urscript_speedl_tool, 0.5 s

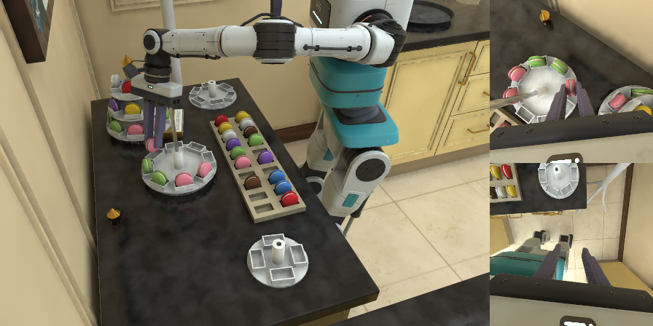R 98 458 1316, 0 100 0, -10 0 99, 50. L -248 628 844, -15 95 -27, -87 0 49, 21. Base. Camera 707, 0 64 77, 100 1 0

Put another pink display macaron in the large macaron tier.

speedl(in_tool([0.000, 0.000, 0.000, 0.00, 0.00, 0.00]), a=5) # right
rq_move(155) # right
speedl(in_tool([-0.013, -0.002, 0.042, 0.00, 0.00, 0.00]), a=5) # left
rq_move(183) # left
set_base([0.000, 0.000, 0.000])
